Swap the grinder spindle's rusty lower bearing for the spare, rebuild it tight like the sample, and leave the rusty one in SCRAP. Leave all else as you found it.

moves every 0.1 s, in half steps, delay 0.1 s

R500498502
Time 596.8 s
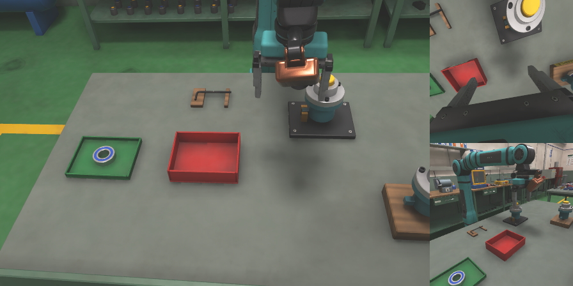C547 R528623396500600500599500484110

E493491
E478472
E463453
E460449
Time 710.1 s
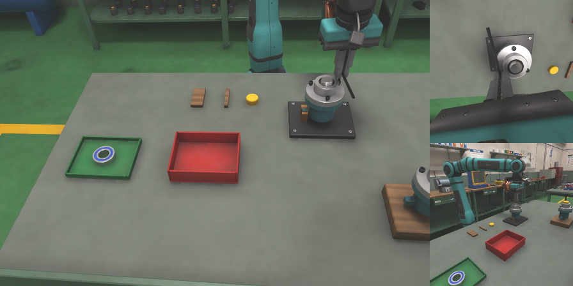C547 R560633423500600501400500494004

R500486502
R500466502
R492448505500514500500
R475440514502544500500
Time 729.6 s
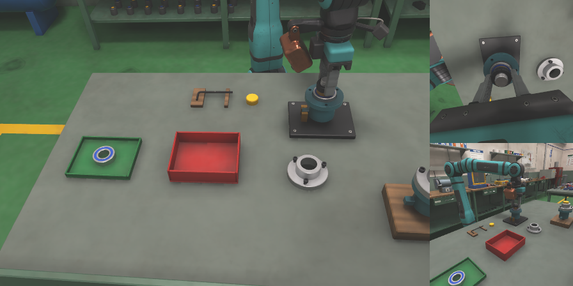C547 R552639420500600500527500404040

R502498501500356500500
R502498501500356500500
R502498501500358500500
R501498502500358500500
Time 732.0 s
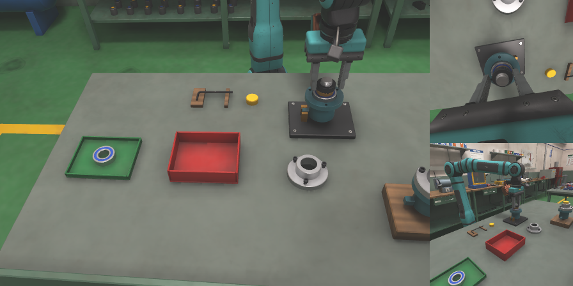C547 R553638420500600500400500503049

R498498502500592500500
R498498502500626500500
R500498502500640500500
R501498502500642500500
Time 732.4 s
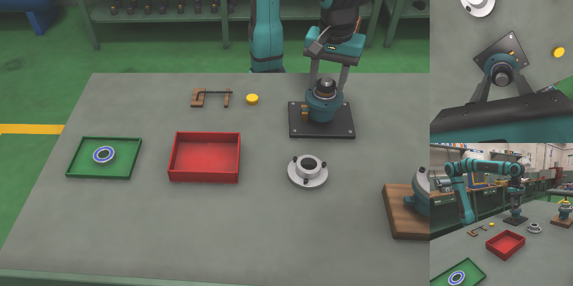C547 R552638420500600500414500552049

R500498503500642500500
R500498503500642500500
R499498502498644499500
R499498502498644499500
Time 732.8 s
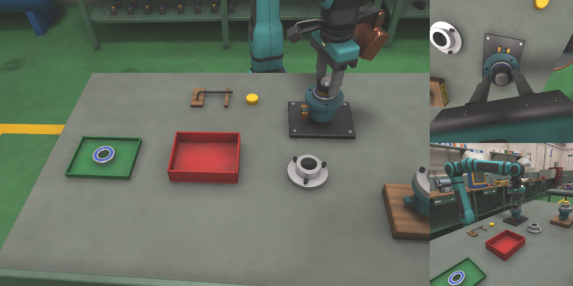C547 R552638420500600501481499598049

R500498502498644500500
R500498502500642500500
R501498502500642500500
R499498503500642500500
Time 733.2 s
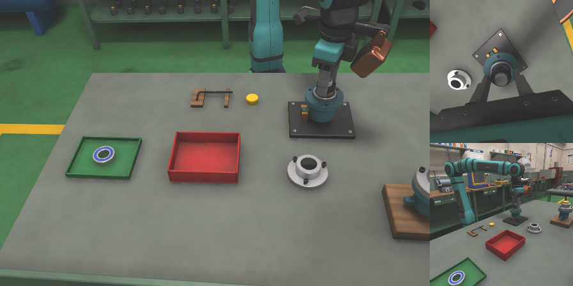C547 R552638420500600500568500573049

R500498503500644500500
R500498503500644500500
R499498502500644500500
R500498502500642502500
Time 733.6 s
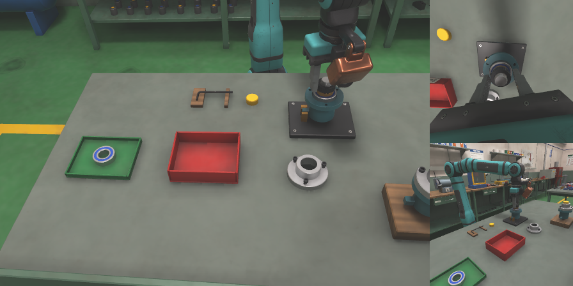C547 R552638420500600500600500498049

R500498502500642502500
R500498502500642500500
R501498502500642500500
R500498503500644500500
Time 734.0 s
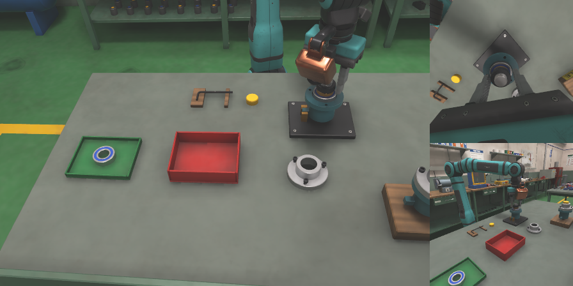C547 R552638420500600500566500424049

R500498503500644500500
R499498502500644500500
R499498502500642500500
R500498500500642500500
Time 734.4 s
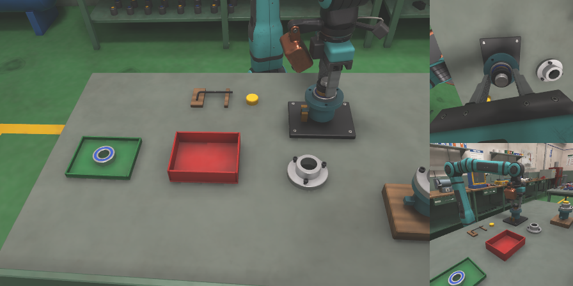C547 R552638420500600500487500401049

R500498502500642500500
R501498502500644500500
R499498503500636500481
R499498501500596500500
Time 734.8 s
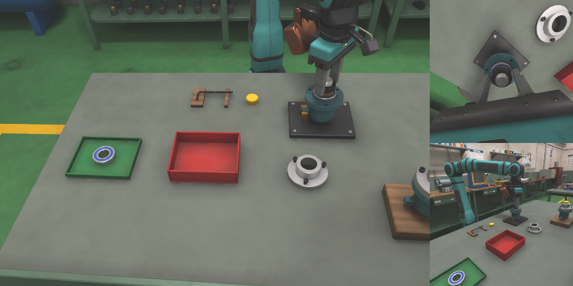C547 R552638420500600499424500435049

R499498502500552500500
hold
hold
hold
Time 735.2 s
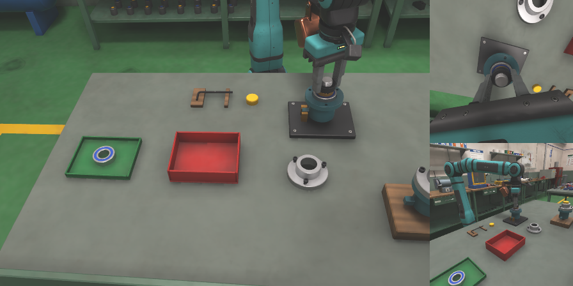C547 R552638420500600499407499463040

hold
R501498503502452501500
R501496503502406501500
R501496503502370501500
R501496503500358500500
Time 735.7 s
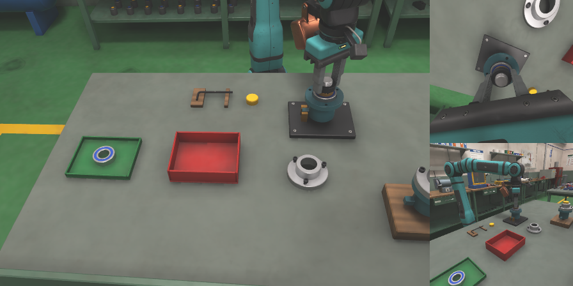C547 R552638420500600500417500444040

R501496501500356500500
R501496502500356500500
R501496502500358500500
R500496502500356500500
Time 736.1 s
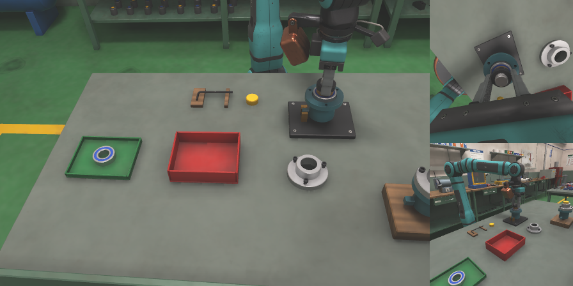C547 R552638420500600500486500401040

R500496502500356500500
R502496501500356500500
R502496501500358500500
R502496501500358500500
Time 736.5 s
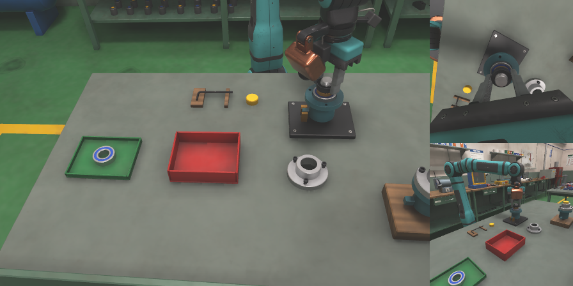C547 R552638420500600500564500423040

R500496500500358500500
R502496499500356500500
R502496500500356500500
R502496500500356500500
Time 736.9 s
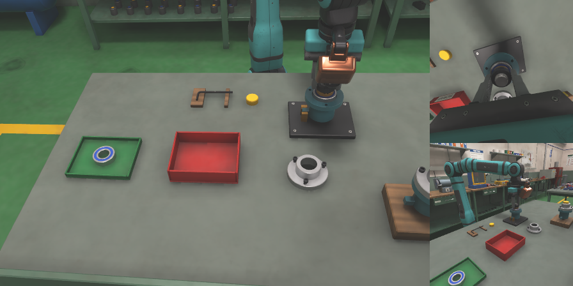C547 R552638420500600500600500496040

R502496500500356500500
R503496499498356499500
R503496499498358499500
R503496500499358499500
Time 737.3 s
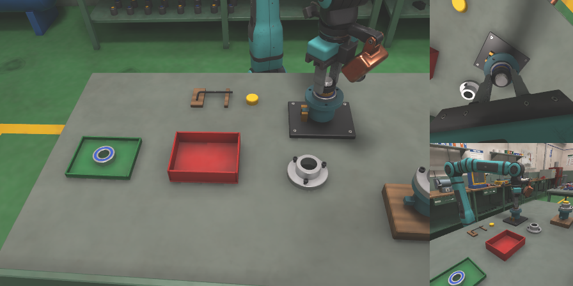C547 R552638420500600500562500579040

R503496501499358498500
R504496500499356498500
R504496501500356500500
R504496500500356500500
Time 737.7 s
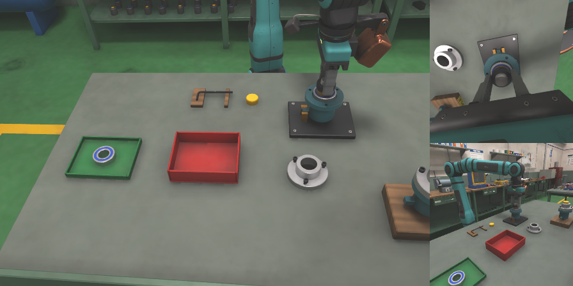C547 R552638420500600500494500600040

R504496501501356498500
R504496502501356498500
R503496503500358500500
R504496502500366500510
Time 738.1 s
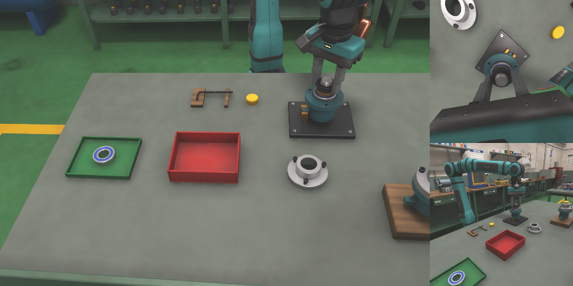C547 R552638420500600500421500562040

R504496503500404500509
R503498503500448500500
hold
hold
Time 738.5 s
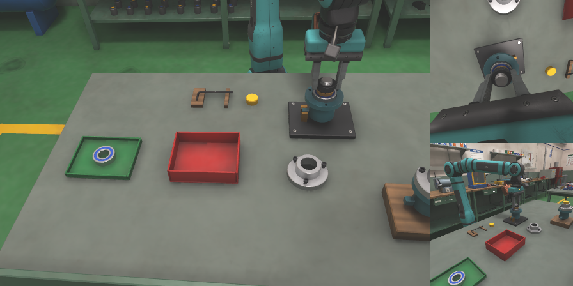C547 R552638420500600500400500505040

R500498502
R498498500500508500500
R500498500500546498500
R500498502500590498500
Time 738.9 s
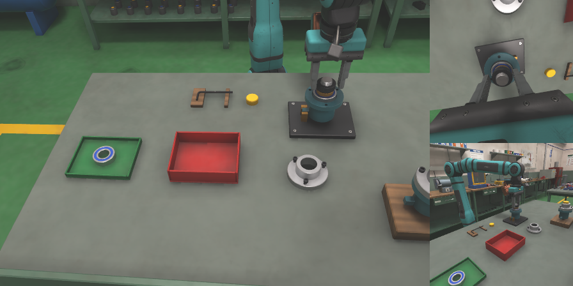C547 R552638420500600500400500506049

R500498502500624500500
R499498502500638500500
R499498503500642500500
R500498503500644500500
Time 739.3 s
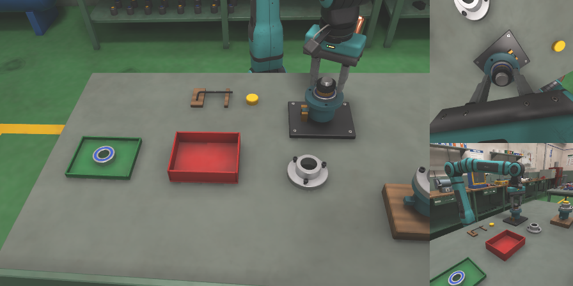C547 R552638420500600500427500568049

R500498503500644500500
R501498503500644500500
R499498502498644499500
R500498502498642500500
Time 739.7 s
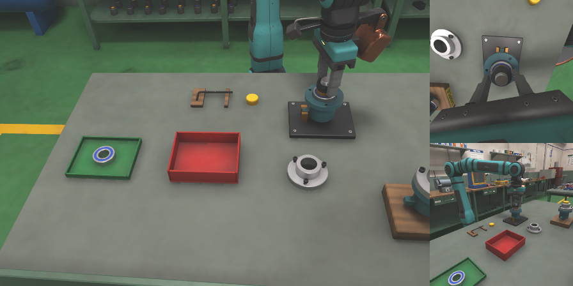C547 R552638420500600501492499600049

R500498502498642500500
R501498502500642500500
R501498502500644500500
R499498501500644500500
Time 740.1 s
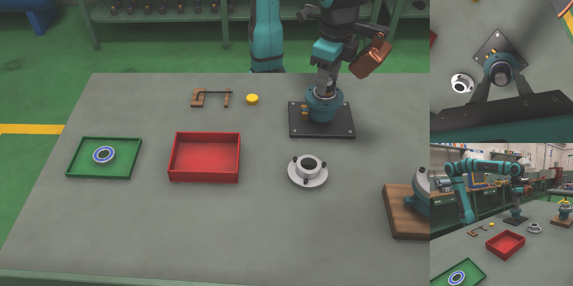C547 R552638420500600500568500573049

R499498502500644500500
R499498502500642500500
R500498502498642500500
R500498502498642500500
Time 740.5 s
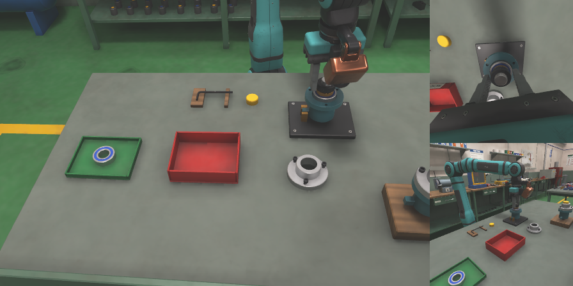C547 R552638420500600501600500498049

R500496502500644500500
R501498502500644500500
R501498502501642502500
R500498503502642501500
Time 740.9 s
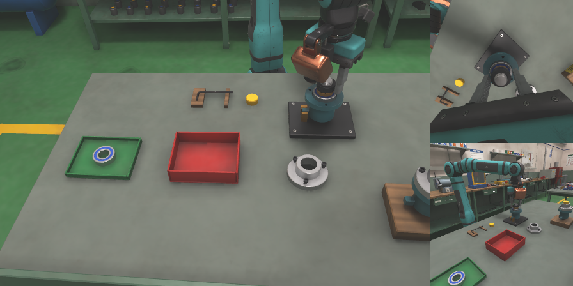C547 R552638420501600500565500424049

R499498502500642500500
R499498502500644500500
R500498502500644500500
R500498502500644500500
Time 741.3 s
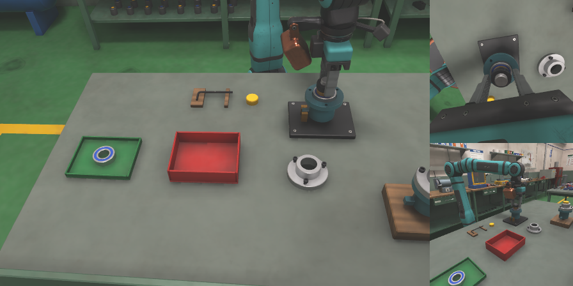C547 R552638420500600500488500401049

R501498502500642500500
R499498503500634500481
R500498503500596500500
R500498503500552500500
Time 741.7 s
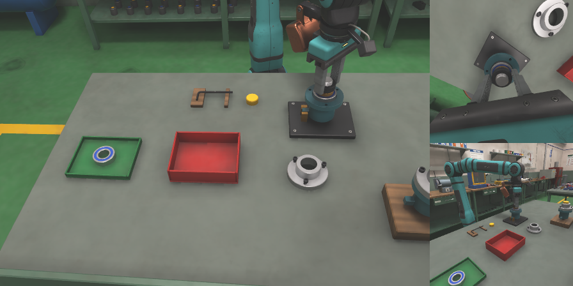C547 R552638420500600500419500442040

hold
hold
hold
hold
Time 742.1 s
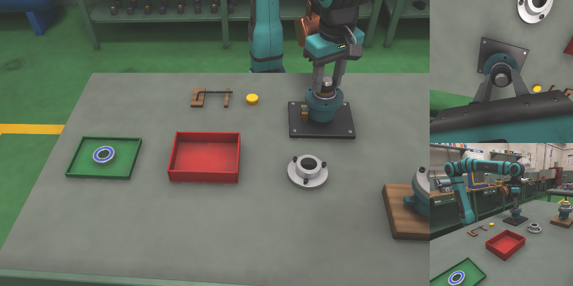C547 R552638420500600500407500462040

R501498503500454500500
R501498503500406500500
R501498503500370500500
R501498503500358500500
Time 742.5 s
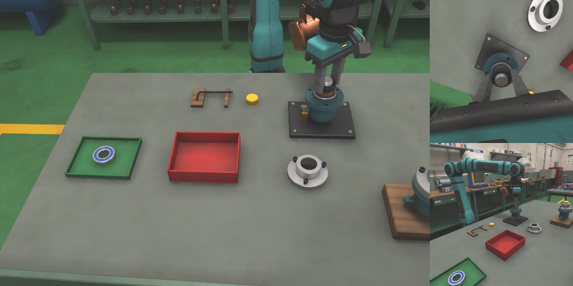C547 R552638420500600500430500428040

R500498503500356500500
R499498503500356500500
R501498502500358500500
R500498502500358500500
